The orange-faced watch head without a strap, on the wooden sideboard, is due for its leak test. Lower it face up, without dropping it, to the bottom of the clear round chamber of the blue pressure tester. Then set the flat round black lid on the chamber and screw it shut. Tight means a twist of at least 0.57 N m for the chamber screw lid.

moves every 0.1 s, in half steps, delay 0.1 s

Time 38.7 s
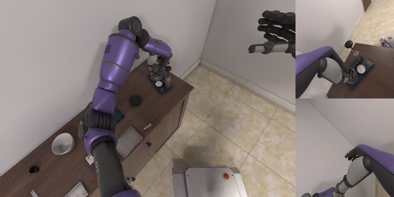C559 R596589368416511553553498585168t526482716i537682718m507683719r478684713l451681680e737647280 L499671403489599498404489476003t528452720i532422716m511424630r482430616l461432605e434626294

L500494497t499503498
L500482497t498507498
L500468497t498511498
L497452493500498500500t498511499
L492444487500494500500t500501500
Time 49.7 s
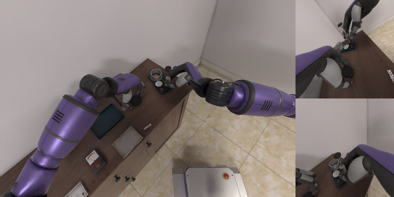C559 R513667380430567525534500594024t526555717i542604720m511606719r483571611l463569600e668646302 L460680358500600500447500415069t526469718i541374719m511373719r483429608l463430597e384625225

Rt501508498i499495498r499501495l501501496 Lr499499495l500499496
Rr499501495l501501496
Rt501508498r499501495l500501496 Lr499499495l500499496
Rt501510497i499494498m499494497r500501495l500501496 L498498499
Rt501511497m499493497r500501495l500501496 L498480499r500498497l500499497
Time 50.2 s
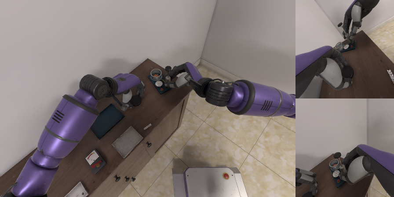C559 R513667380430567525534500594023t526556717i542604719m511606719r483571604l463571594e668646302 L460680358500600500447500415069t526469718i541374719m511373719r482428601l462428591e384625225

Rr500502496l500501497 L498456499
Rl500501497 L503430502502496501500r500497498l500499499
Rr499502498l500501498 L512420511500492500500
L531432536500482500500
Rr499503499 L547452558500470500500
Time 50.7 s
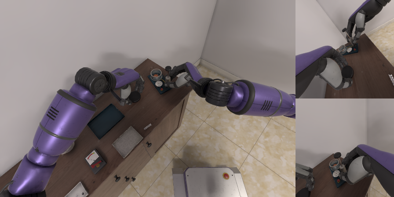C559 R513667380430567525534500594022t526556717i542604719m511606719r483573598l461573589e668646302 L462666361500600500451500413069t526469718i541374719m511373719r483426598l461427589e385624232

L559476569500464500500
L563488574502464501500
L565494575503464502500
L565496575503462502500
L564496569504464501500
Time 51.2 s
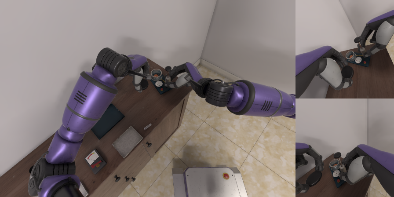C559 R513667380430567525534500594022t526556717i542604719m510606719r482575598l461573589e668646302 L477662380500600498483498401069t527468718i541374719m511373719r483426598l461427589e404635259

L559496566506468502500
L553496560506470502500
L548496553506474502500
L540498543505478503500
L533498536503482502500
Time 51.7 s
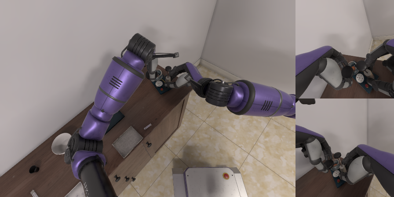C559 R513667380430567525534500594022t526556717i542603719m510606719r482575598l461573589e668646302 L490661396501600499512499401069t527468718i541374719m511373719r483426598l461427589e423638279

L526502526504488501500
L517508517504492501500
L508510506
L503508502t500485498m500507498r499499499
L501508498
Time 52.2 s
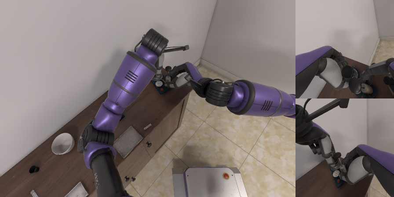C559 R514667380430567525534500594022t526556717i542603719m510606719r482575598l461573589e668646302 L495663402500600500521500402069t526468718i541374719m511373719r483426598l461427589e429640283

L500508497
L500510497
L500508497
hold
hold
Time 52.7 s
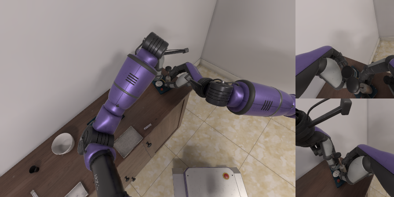C559 R513667380430567525534500594022t526556717i542603719m510606719r482575598l461573589e668646302 L495666402500600500521500402069t526468718i541374719m511373719r482425598l461427589e429641281

hold
hold
L501500498
L500502500
hold
hold
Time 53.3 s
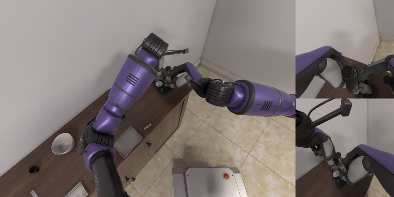C559 R513667380430567525534500594022t526556717i542603719m510606719r482575598l461573589e668646302 L495666402500600500521500402069t526468718i541374719m511373719r482425598l461427589e429641281

Rt500511497m500494498
hold
L502500497500504500500
L501500496500534500500
L501500496500566500500
L498500496501578498500
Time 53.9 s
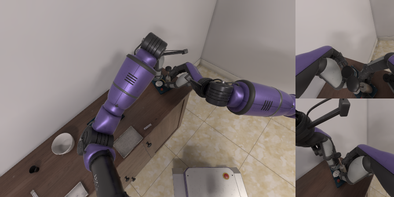C559 R514667380430567525534500594022t526556717i542603719m511605719r482575598l461573589e668646302 L495666402499600499504499400069t526468718i541374719m511373719r482425598l461427589e424639279

L498500496502576497500e462474485
L499500494502572494500e472470495
L499500494502568494500
L499500494502566494500
L499500494501566496500
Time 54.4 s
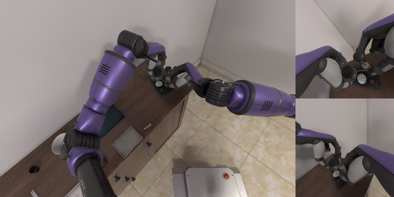C559 R513667379430567525534500594022t526555717i541603719m511605719r482575598l461573589e668646302 L495666401498600500438499421069t526469718i541374719m511373719r482425598l461427589e417631278

L500500497500568497500
L500500497500566497500
L501500498500542497500
hold
L500500497500500500500
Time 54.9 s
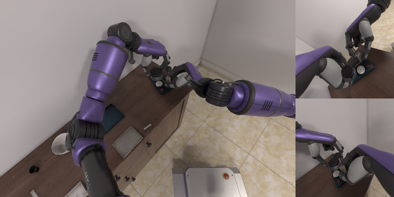C559 R514667380430567525534500594022t526555717i542603719m511605719r482575598l461573589e668646302 L495666401500600500407500463069t526468718i541374719m511373719r482425598l461427589e423627286

hold
hold
Lt500488499i500505500m500506499
Lt500496500i500502500m500502500
Lt500501500i500499500m500499500l500500501
Rt500512497i499496499 Lt500502500i500498500m500498500l500500501
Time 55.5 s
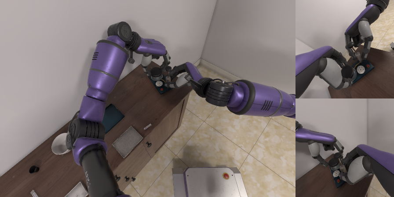C559 R514667380430567525534500594022t526555717i542603719m511605719r482575598l461573589e668646302 L495666401500600500407500462070t526469718i541374720m511372719r482425598l461427589e423627285

Lt500503500i500497500m500497500l501500500
Lt500504500i500496500m500496500l501500500
hold
Lt501500500i500496500m500497500r500501503l500501503
L500498497500496500500t501498500r500504511l502504509
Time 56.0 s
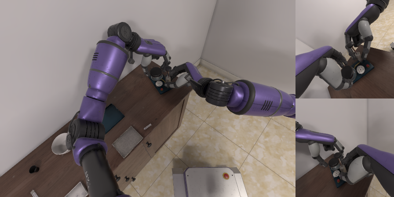C559 R514667380430567525534500594022t526556717i541603719m511605719r482575598l461573589e668646302 L495667401500600500407500462080t526474718i541369719m511367719r482425598l461427589e423628285

L500500497500470500500i500498500r501501508l501502506e509524494
L500502497500442500500t500498500m500499500r501501505l501503508e516562477
L500502497502426501500i500499500r501503506l500499505e532586471
L500502497502426501500r500504507l500500503
L501502498502428501500l501500503e525544488
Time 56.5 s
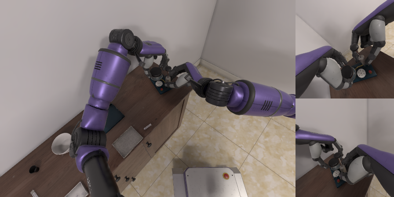C559 R513667380430567525534500594022t526556717i541603719m511605719r482575598l461573589e668646302 L495667401501600500433500426079t526471718i541366719m511366719r483430610l461430600e423641277

L500500500500428503500r499500503
L503502500500426503500r499499502
L503502500500422503500r500499502l501501502
L501504498498420503500
L503500500498436503500r500499501
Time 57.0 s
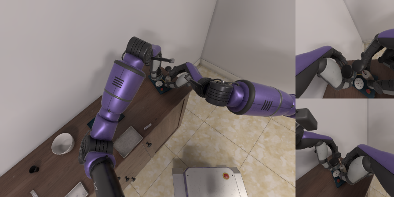C559 R513667380430567525534500594022t526556717i541603719m511605719r482575598l461573589e668646302 L494668401502600501500501400079t526471718i541366719m511365719r483430615l462431603e431650276

L504498501497470505500
hold
hold
hold
Lt500495500i500505500m500505500
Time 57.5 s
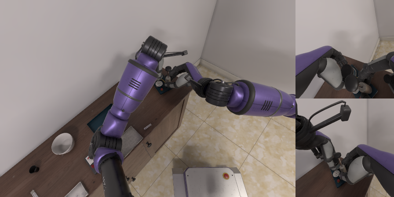C559 R513667380430567525534500594022t526556717i541603719m511605719r482575598l461573589e668646302 L494669401500600500521500402079t526471718i541366719m511365719r483430616l463431604e435650279

hold
Lt500495500i500505500m500505500
Lt500499500i500501500m500501500
Lt500491499i500504500m500504499r500500497l501500498
Lt501482497i499508499m500508498r500500495l501499495
Lt501476496i499511498m500510497r500500495
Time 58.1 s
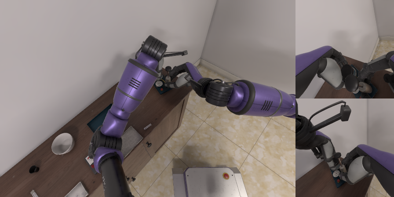C559 R513667380430567525534500594022t526556717i541603719m511605719r482575598l461573589e668646302 L494669401500600500520500402071t526467718i542370720m511370719r483430614l463431603e435650280

Lt502478496m500510497r500500495l501499496
L500498497500520500500t502477496i499512498m500512497r500499495l501499496
L500498497500556500500r500499495l501499496
L497498498500578500500r500499495l500499496
L498498499502580497500r500499495l500499496
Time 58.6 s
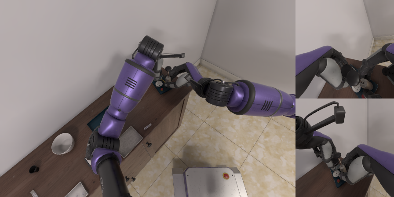C559 R513667380430567525534500594022t526556717i541603719m511605719r482575598l461573589e668646302 L494669401498600499494499400069t526466718i542371719m511370719r483429606l463429596e429647277

L500498497502578494500
L500498497502574494500r499499495l500499496
L497498498501572496500e497464525
L500498497501570496500r499498497l500499497
L500498497501570496500
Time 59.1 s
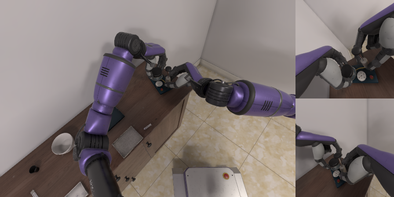C559 R513667379430567525534500594022t526555717i541603719m511605719r482575598l461573589e668646302 L494669401498600499428498430069t526466718i542371719m511370719r483429600l462428590e423637280

L502498497501558496500r500497499l500499499
L501496498501528498500
Lr499497499
hold
hold
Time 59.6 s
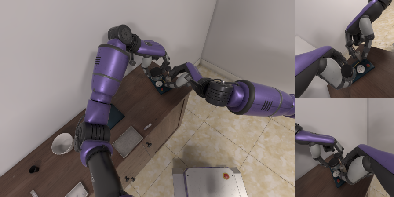C559 R514667380430567525534500594022t526556717i541603719m511606719r482575598l461573589e668646302 L494668401500600500409500458069t527466718i542371719m511371719r482425598l461427589e427634284

Lt501487498i499506499m500506498r500500499
Lt500499500i500501500m500501500r500501500
Lt500501500i500499500m500499500
Lt500503500i500497500m500497500
Lt500503500i500496500m500496500
Lt500503500
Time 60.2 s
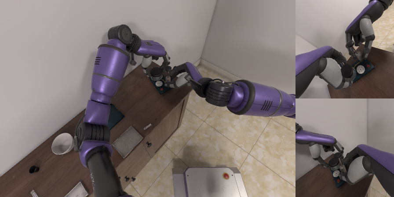C559 R513667380430567525534500594022t526556717i541603719m511605719r482575598l461573589e668646302 L494668401500600500410500457076t527469718i542368720m511367719r482426598l461426589e427634284

Li500498500r500500502l500501502
Lr500500506l501503506
L500498497500486500500t499500500i499499500r501502506l500502505
L501498498500456500500r501503511l501503509e519544487
L500498497500432500500l500500506e527568472
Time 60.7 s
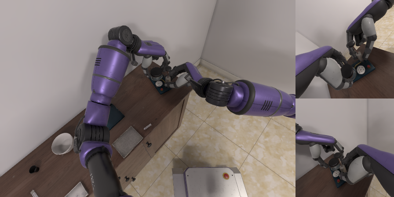C559 R513667380430567525534500594022t526556717i541603719m511605719r482575598l461573589e668646302 L494668402500600500417500444079t527471718i542366720m511366719r483428606l461429595e426638282

L501500496500424500500r500500506l500499505
L501498498502424501500r499500504l501500503
Rt500512497i500497499 L502498497500424503500r499500504l501500502
L504498498500424503500l501501502e540530509
L504498498500424503500r500501502l501501502
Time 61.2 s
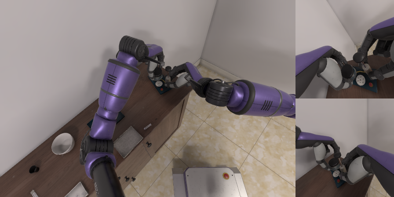C559 R513667380430567525534500594022t526556717i542604719m511606719r482575598l461573589e668646302 L494669401501600500476501403079t526471718i541365719m511366719r483429615l462430602e429650275

L504498498498420503500
L504498498498436503500
L506498499498468506500l501501501
L503498500
Lt500498500
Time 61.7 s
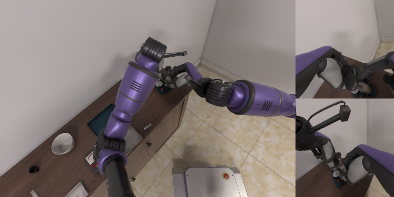C559 R513667380430567525534500594022t526556717i542604719m511606719r482575598l461573589e668646302 L494669401500600501522501402080t526472718i541365719m511366719r483430616l463432604e439654279

hold
Lt500499500i500505500m500505500
hold
Li500505500m500505500
Li500505500m500505500
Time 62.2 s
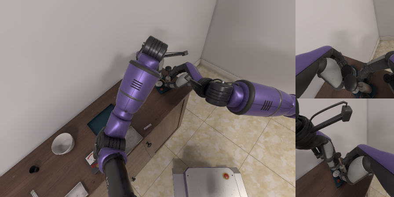C559 R513667380430567525534500594022t526556717i542604719m511606719r482575598l461573589e668646302 L494669401500600500521500402075t526472718i541370719m511371719r483430616l463432604e439653279

Li500505500m500505500
Li500505500m500505500
Lt500495499i500502499m500502499
Lt501486498i499505499m500505498r500499496l500499497
Lt501477497i499508498m499508497r500500495l501499495
